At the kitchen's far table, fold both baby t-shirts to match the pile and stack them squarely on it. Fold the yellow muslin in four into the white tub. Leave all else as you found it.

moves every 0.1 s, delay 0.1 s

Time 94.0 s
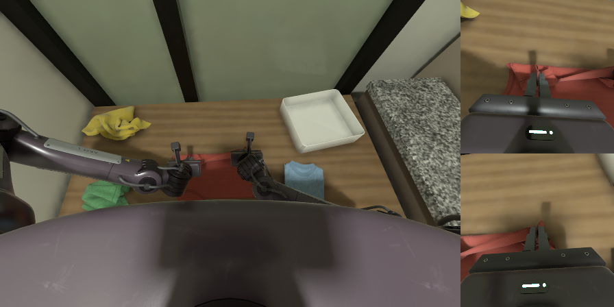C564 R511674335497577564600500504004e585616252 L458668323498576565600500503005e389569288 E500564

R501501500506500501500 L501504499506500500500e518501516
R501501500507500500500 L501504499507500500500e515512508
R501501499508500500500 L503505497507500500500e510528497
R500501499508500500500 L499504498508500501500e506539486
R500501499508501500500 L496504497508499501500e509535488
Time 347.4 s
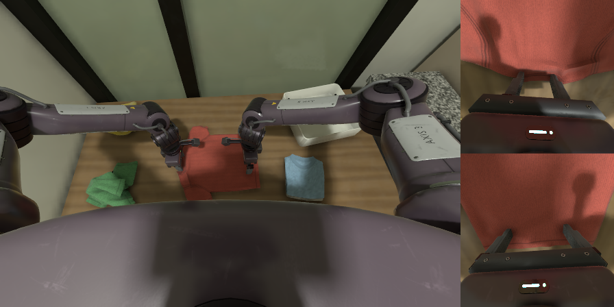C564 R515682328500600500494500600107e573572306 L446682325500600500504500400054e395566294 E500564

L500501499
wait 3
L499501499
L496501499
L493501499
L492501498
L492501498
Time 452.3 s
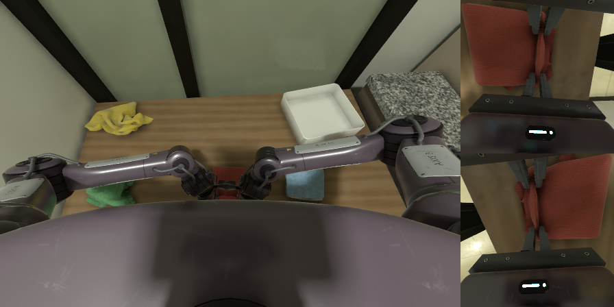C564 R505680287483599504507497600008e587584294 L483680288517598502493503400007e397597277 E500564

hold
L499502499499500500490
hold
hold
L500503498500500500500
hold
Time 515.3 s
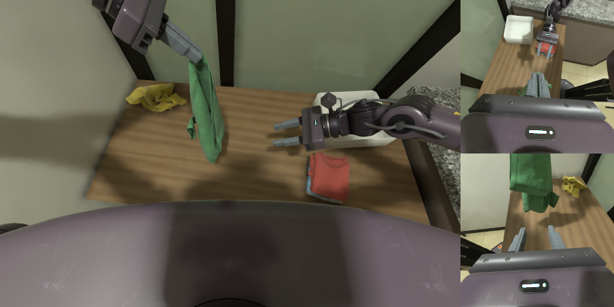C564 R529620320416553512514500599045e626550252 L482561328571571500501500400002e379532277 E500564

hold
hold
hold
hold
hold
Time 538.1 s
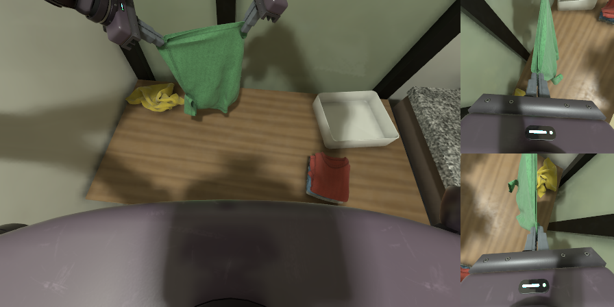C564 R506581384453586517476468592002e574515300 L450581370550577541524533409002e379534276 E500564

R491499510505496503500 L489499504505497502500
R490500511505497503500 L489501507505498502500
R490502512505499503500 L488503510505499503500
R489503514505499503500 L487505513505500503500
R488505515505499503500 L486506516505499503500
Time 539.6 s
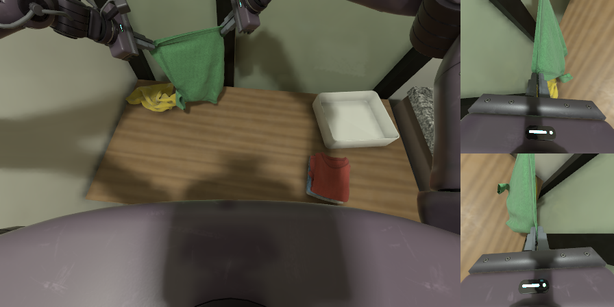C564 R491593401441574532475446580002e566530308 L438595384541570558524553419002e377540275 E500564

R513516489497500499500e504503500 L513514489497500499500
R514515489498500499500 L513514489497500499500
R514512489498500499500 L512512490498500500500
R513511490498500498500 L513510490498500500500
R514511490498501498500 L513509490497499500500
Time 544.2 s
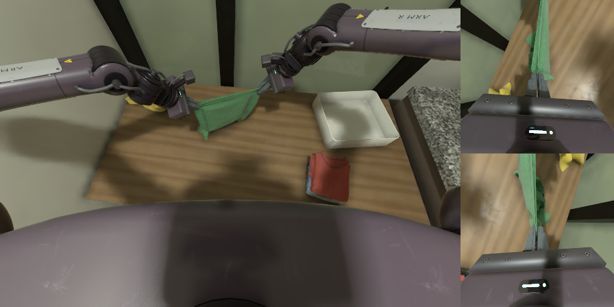C564 R523628370458588521473466590002e593535298 L469628353539581543527534410002e382548283 E500564

R505507487500500499500 L505507488500500501500e503500504
R506507487 L506507487
R506509487501501499500 L505508486
R505510486501501498500 L505510486499499501500
R505509485 L505509486
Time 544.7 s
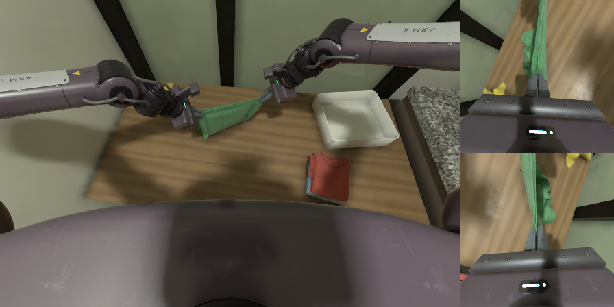C564 R526632365460589522473465590002e597536296 L471632348538582543527534410002e382549284 E500564

R506509485500500499500 L506510485
R506511484500500499500 L507511483
R507511483500501498500 L506511483500500501500
R507511483e510513494 L506511483
R507512482501500498500e511513493 L507511483
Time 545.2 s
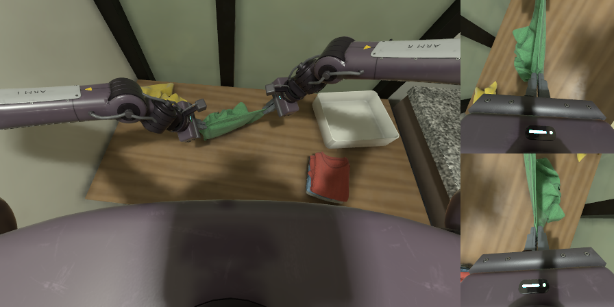C564 R529638356463590523473466590002e601538293 L474638340537583543527534410002e383552285 E500564

R507513481501500498500e508507494 L507513482499499501500
R507512482 L507513481
R507513482500501498500e507510494 L507513481e505506505
R507513481e508513493 L507513481500500501500e505506506
R507513481501501498500e508511492 L506513481e508508505
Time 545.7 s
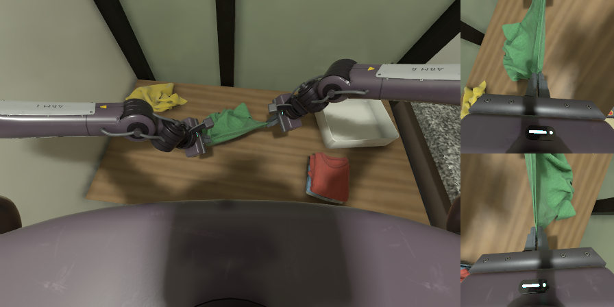C564 R533646347466591524472466590002e606544289 L478646330535583542528534410002e384556287 E500564

R507513481 L506513480500499502500e507510506
R507514481501500499500e508511491 L507513481501499502500e507510507
R507514481502500499500e510515488 L507514481501499502500e509510508
R507514481502501499500 L507514481
R506513481502501499500 L506514481501500502500
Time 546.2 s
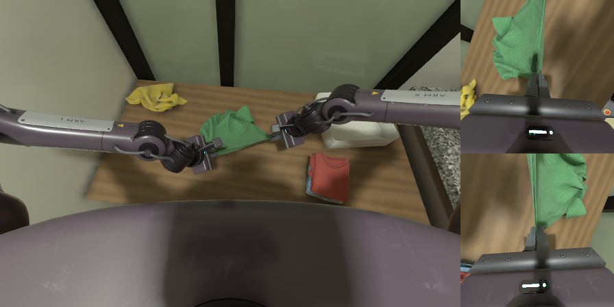C564 R537655336469591527473464589002e613551282 L482654319532584543528536411002e389562291 E500564

R506513481502500499500 L506514481502500502500
R506514481502500499500 L505514481501499502500
R506513482502501500500e507513487 L505513482501499502500
R506513482502501499500e507513487 L506513483
R506513482 L506513482501500501500
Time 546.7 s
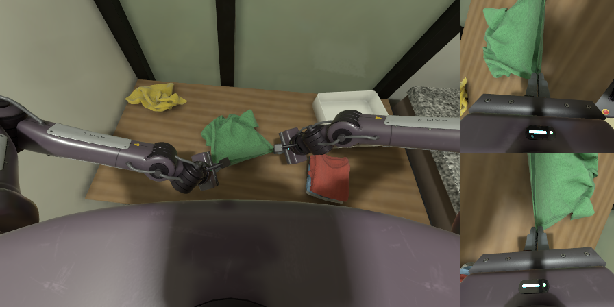C564 R540662327470590531473461588002e616555277 L486661311529584546527539412002e393568293 E500564

R505512483502501499500 L505512482501500502500
R505512484 L504512483501499502500
R504511484502500500500e505511487 L504512484501499502500
R505511484503500500500 L504511484502499502500
R505510485503501499500 L504510485502499502500
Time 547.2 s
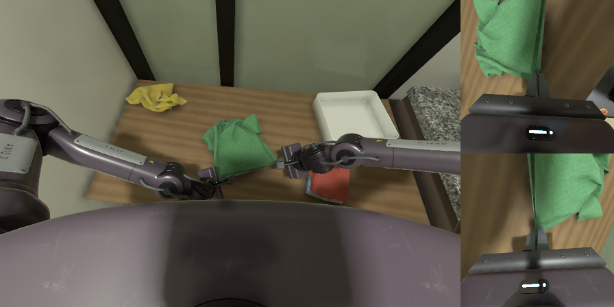C564 R543669317471589535473458587002e620561269 L489669301525584548527542413002e402575296 E500564

R504509486503501499500 L504510485502500502500
R503509486 L503510486502500502500
R503509487502500500500e503508489 L502509488
R503508488503500500500 L502508488501499501500
R502507489 L503508488502499502500
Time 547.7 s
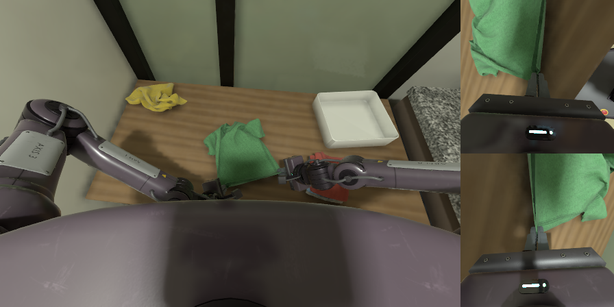C564 R546674311473588538474455585002e621564265 L491674295522583550526545414002e409579299 E500564

R501506490502501500500 L502507489
R501504493 L501503494
hold
L498500499
hold
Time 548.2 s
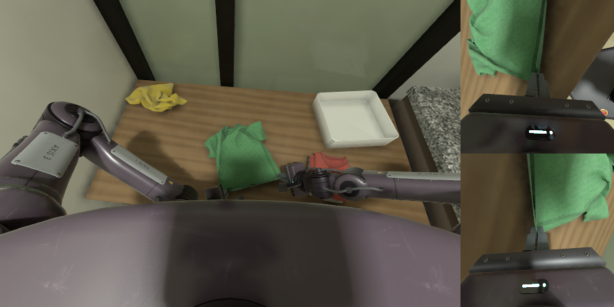C564 R546677308473587540474453584002e621566263 L492676292520583552526546415002e414582300 E500564

hold
hold
R499499500
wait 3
R499499499500500500519 L499500499500500500520
hold
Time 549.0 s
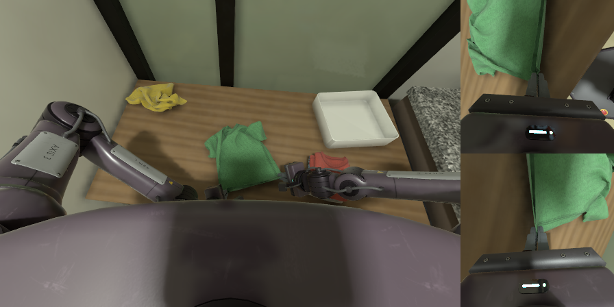C564 R546677308473587540474453585002e621566263 L492676292520583552526546415002e414582300 E500564

hold
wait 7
L499500499
hold
L499500499
hold
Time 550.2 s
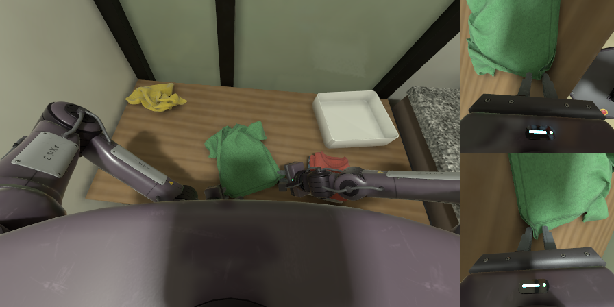C564 R546677308473587540474453585021e621566263 L491676291520583552526546415022e414582300 E500564

hold
R499497497500500500503 L500497497
R500494495 L500494495
R501492494 L500492494
R501491495 L501492494
R500491496 L500492495
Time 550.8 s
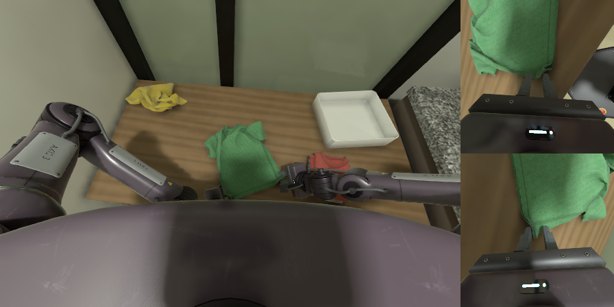C564 R547674307473587540474453585024e623564260 L492674290520583552526546415022e413582300 E500564

R500492497 L500491497
R500491497 L500491498
R500491498 L499492498
R499494499 L500494498e493504494
Le492508492
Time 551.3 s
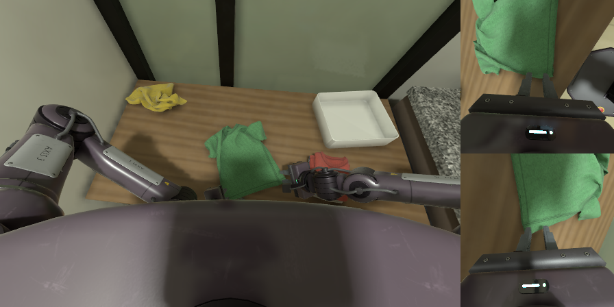C564 R547670306473587540474453585024e624562257 L492669289520583552526546415022e410583298 E500564

Le492509491
Le493509491
Le495509491
Le495510490
L499500499e494514486
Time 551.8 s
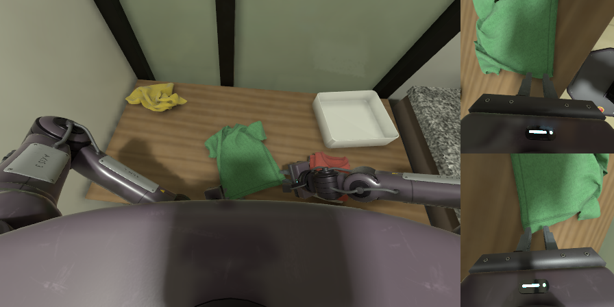C564 R547669306473587540475453585024e624562257 L493669289520583552526546415022e407587293 E500564

R499497498 L498498499500499500504e494510488
R499493498500499499500 L499493499e494504493
R498491500499499498500 L500490500498498500500
R497490503496498498500 L499490502495496500500
R496489506495498497500 L497489504494495500500
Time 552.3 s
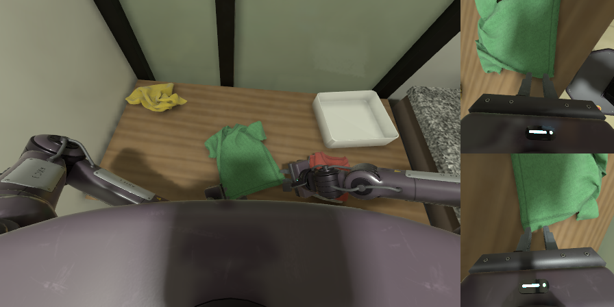C564 R546666306474589537472456585024e624560257 L492666289518585549529543414026e399594282 E500564

R495489508495498496500 L495489508494494500500
R495489510495498497500 L495489512494495500500
R495489513495498497500 L494490514495495501500
R494490514496498497500 L494490515495495501500
R492490517496498497500 L494489519495494500500
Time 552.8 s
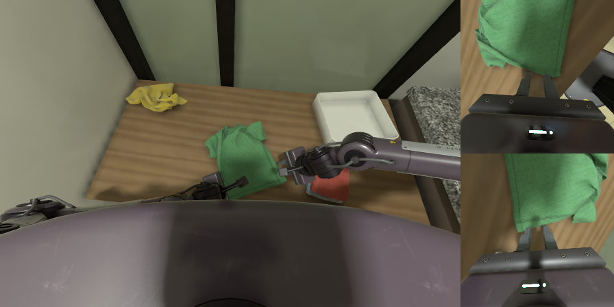C564 R544661312477593529467465587024e622560265 L491661295513590541535534413026e394606257 E500564

R491489521495498496500e484495533 L491489523494493501500
R489488523494498496500e479492537 L489488526493492501500
R488489526494498496500e478495535 L489489528493492501500
R488490526494498496500e477497532 L490491528493492501500
R489492525494497496500e475497530 L491492527493492501500
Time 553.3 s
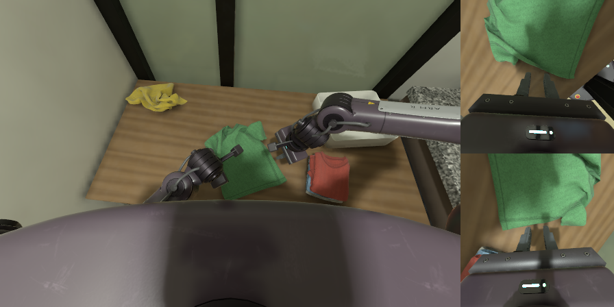C564 R538655326484597517461478589024e611557284 L485655310506596528547522415026e420621231 E500564

R491494518495498497500e480497523 L494494520494494500500e528506510
R495497508 Le509502510
L499498500
R499499500500499499503 L499498501500499500500e499500508
R496499510498498498500 L497498511498497501500e510502514
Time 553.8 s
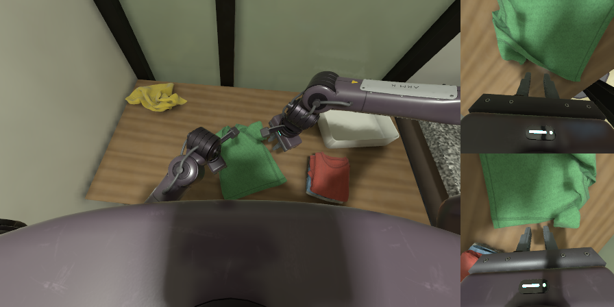C564 R536654332486598512458483589024e605556290 L484653315505597522552517416026e426623235 E500564

R492500519497497497500 L495500519495495501500e519503518
R490500522497497497500 L495500522494495500500e522503518
R490499522498497497500 L495500521495496499500e519501518
R491499519498497497500 L495500519496496500500
R491499518498497497500 L496500519497496500500
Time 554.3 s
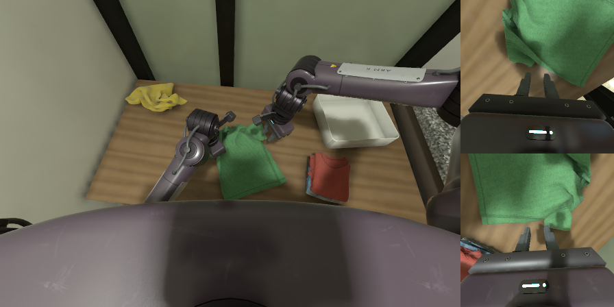C564 R532654343491599506452491587027e593555299 L481654326503599513559509420026e436624244 E500564

R492500519498497497500 L496500519497496500500
R492501520499497497500 L496501520497496500500
R492502519499497497500 L496502519497497500500
R492503518498497497500 L497503518496497500500
R493503517498497498500 L497503517497496500500
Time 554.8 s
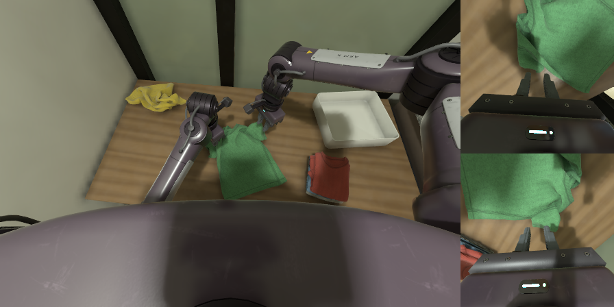C564 R528655354496600502447497585027e579556306 L480655338502600506564503424026e443622254 E500564

R493503516499497498500 L497503517497497500500
R494504516499497498500 L497503516497497500500
R493504515499498498500 L498504515498497500500
R494504514499498498500 L498505514498497500500
R494505513499498498500 L498504513498497500500
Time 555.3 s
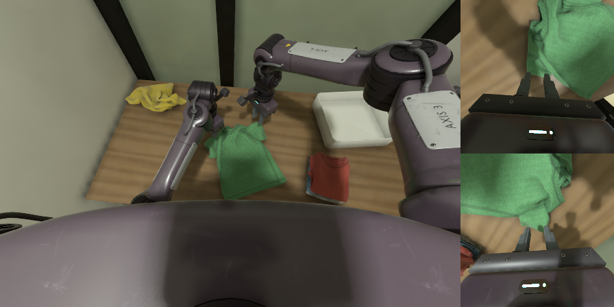C564 R524658363500600498443501582027e565558310 L479658347502600501569499428026e448620262 E500564

R495505512499498498500 L499504513498498500500
R496504510 L499504510498498500500
R498501505500499499500 L499502505
hold
R500499497
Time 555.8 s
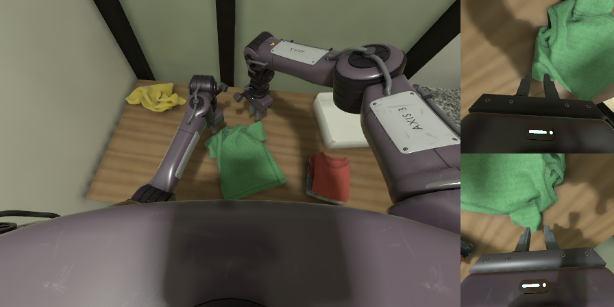C564 R522660368502600497441504580027e555560310 L478660351502600498571497430026e450617267 E500564

hold
hold
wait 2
R501499497
hold
hold
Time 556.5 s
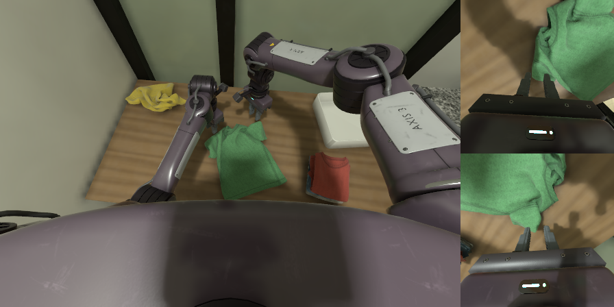C564 R523660368502600497441504580027e555560310 L478660351502600498571497430026e450617267 E500564

hold
hold
hold
Le498496509
hold
Le498495512
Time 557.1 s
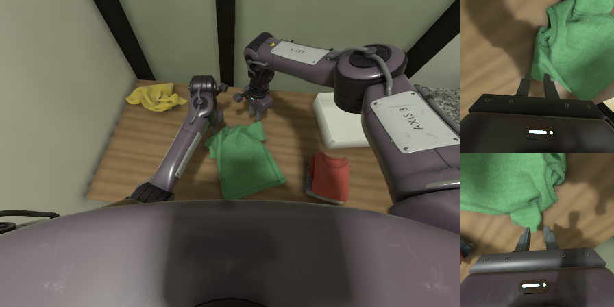C564 R523660368502600497441504580027e555560311 L478660351502600498571497430026e449617268 E500564

hold
Le500493512
Le501492514
Le502492514
Le503492514
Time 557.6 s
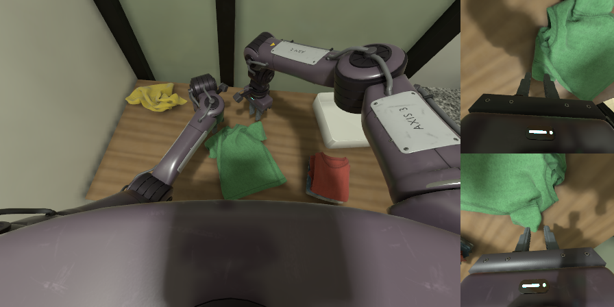C564 R523660368502600497441504580027e555560311 L478660351502600498571497430026e447614274 E500564

Le503491514
Le503491513
hold
hold
hold
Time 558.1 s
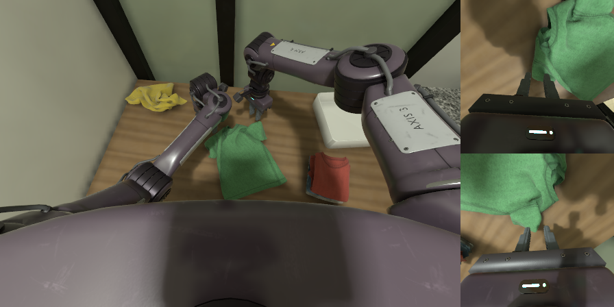C564 R523660368502600497441504580027e555560310 L478660351502600498571497430026e447611278 E500564

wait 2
L498501499501501502500
L496503498503503503500
L495505498504504504500
L495506498505505506500
L496507499506506507500e500507489
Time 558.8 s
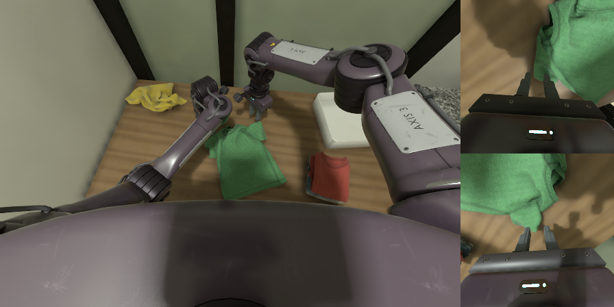C564 R523660368502600497441504580027e555560310 L477661351498600501568502427026e446612277 E500564

L497508499508508507500e499509484
L500508500510509507500e499509483
L503507500512510507500e498509481
L508507499513512506500e496510479
L515505498515514504500e495511476
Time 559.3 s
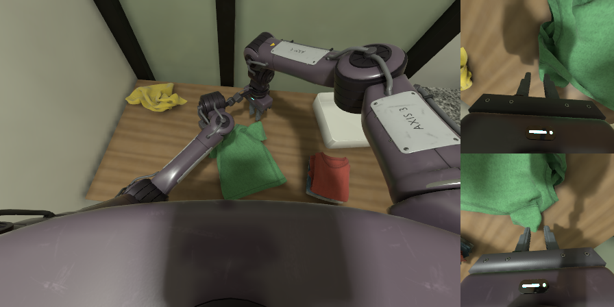C564 R523660368502600497441504580027e555560311 L477667352485596522552526419026e443618266 E500564

L520502499517514502500e494510475
L518498504519513501500e492508477
L511494513521509500500e489505482
L502490522523505498500e485502489
L498485528524504496500e482501493
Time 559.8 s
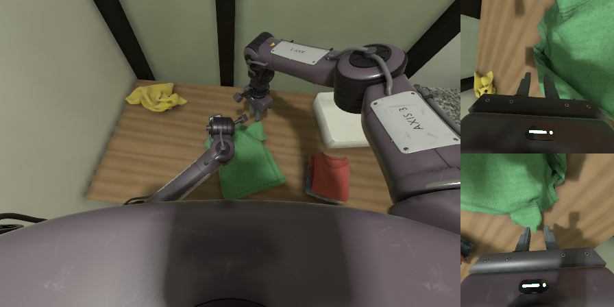C564 R523660368502600497441504580027e555560311 L485666356490582557534556424026e436622256 E500564

L499481528525505494500e480500494
L504478524525507491500e478499495
L510477517523510488500e477497495
L515476510522512486500e477496495
L525475504519516482500e477495499
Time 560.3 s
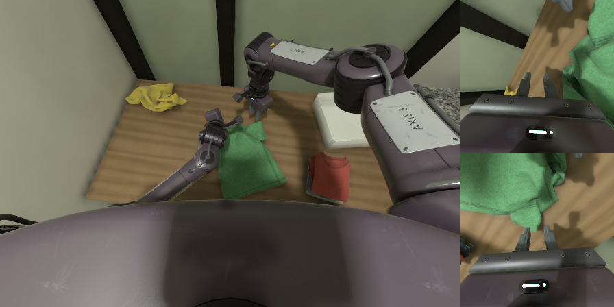C564 R523660368502600497441504580027e555560311 L488656369511549586537579451026e424621252 E500564

L539477498513520477500e479493509
L549482495503522475500e485490521
L550490493493522477500e490488529
L546496489486521479500e492486532
L537502483481520482500e492484532
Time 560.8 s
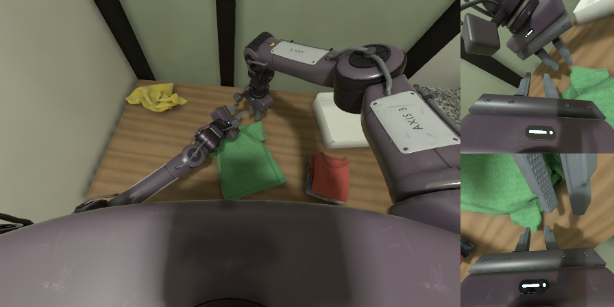C564 R523660368502600497441504580027e555560311 L511647367558527577550563440026e416616262 E500564

L528505479477519485500e492482531
L520508476473518489500e494481532
L519509473470516494500e498479534
L521509470471515500500e504476538
L521509469475513506500e509473540
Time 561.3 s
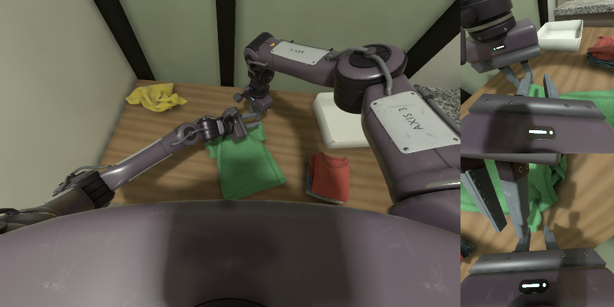C564 R523660368502600497441504580027e556560311 L524651355583537541536519409026e413608275 E500564

L514511472478511512500e512472539
L502514476480508516500e513470536
L491515481481504518500e512468532
L481514487483501519500e512468529
L473512493486498521500e511468526
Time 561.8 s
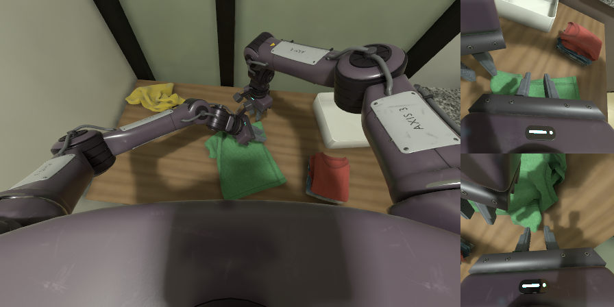C564 R523660368502600497441504581027e555560310 L528658341576565505521484403026e417593293 E500564

L467510499488496522500e511468522
L462507504490493522500e511469519
L460503506492492521500e511470516
L459500509494491520500e510472513
L459497511496490519500e510474511
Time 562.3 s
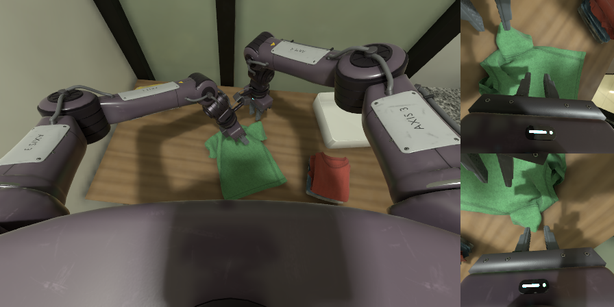C564 R523660368502600497441504581027e555560310 L507663342541591494541475412026e422573305 E500564

L460494512497490518500e510477509
L463491512499490516500e509478508
L467491511500490514500e506480505
L471490510500491512500e507484504
L476490508500493510500e507487503
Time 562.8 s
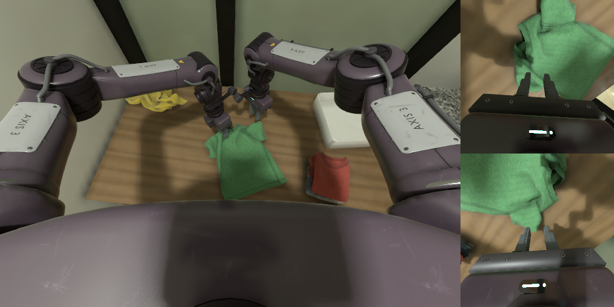C564 R523660368502600497441504580027e556560310 L488660348516599496562487422026e424563308 E500564

L481492506501494508500e507490503
L485494504501495506500e507493503
L491495502
L496498500500499501500
hold
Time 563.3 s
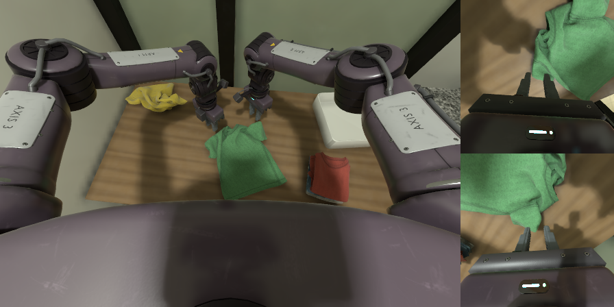C564 R523660368502600497441504580027e555560310 L478656352503600498571496429026e424557309 E500564

hold
hold
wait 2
L501498498
hold
hold
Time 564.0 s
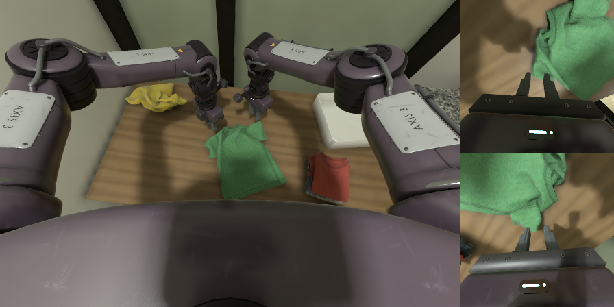C564 R523660368502600497441504580027e556560310 L479656352503600497571496430026e425557309 E500564

R501500498500501500500 L500501498
R501504498500503500500 L499507497500501500500
R501508497499505500500 L499514496
R502512498499507499500 L499519495499501499500
R502515498499508499500 L498522495499501499500
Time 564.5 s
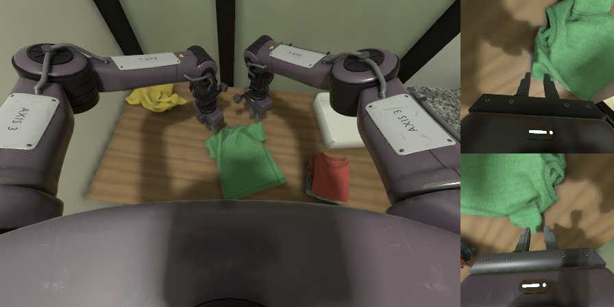C564 R523663368502600496445505584027e554562310 L478661351503600497570496429026e425559309 E500564

R501519497499509499500 L498524496499502499500
R502520498499509499500 L499525497
R502522497499507500500e466523489 L500524497500501499500
R501521497500505500500e470523487 L500523498
R501518497e477520488 L500520498
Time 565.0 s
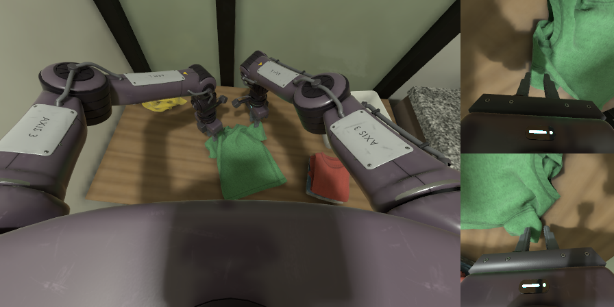C564 R524676368503600493460508591027e538574305 L478675350505600495568493427026e429568308 E500564

R500514497501500500500 L500516498
R502508496 L500509499
hold
hold
hold
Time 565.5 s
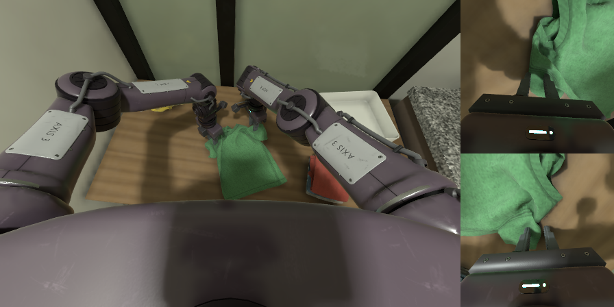C564 R523680368503600494460507591027e535578303 L478680350505600495568493427026e430571308 E500564

hold
R501498496
R501500496 L500500498
R501501496 L500502498
R501501495 L500503498
R502501496 L501502499
R502502496 L501502499
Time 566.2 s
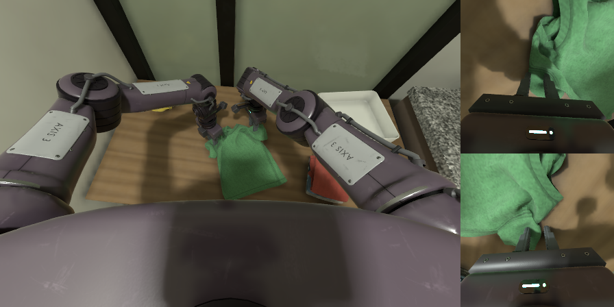C564 R523681368503600494460507591027e535578303 L478681350505600495568493427026e431572308 E500564

R501503496 L501502498
L500503498
R501502496 L500504499
hold
R501502496 L500503498499500500503
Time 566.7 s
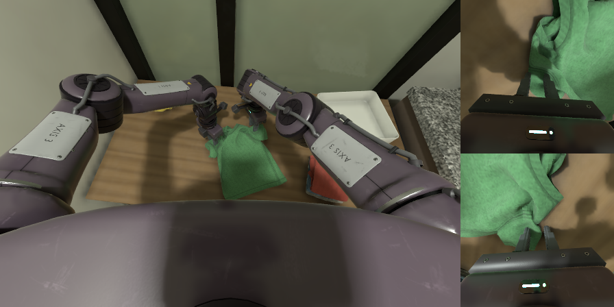C564 R524682369503600494460507591027e535579303 L478682351505600496568494427026e432572308 E500564

L500503498499500500503
hold
L500503498500501500503
hold
hold
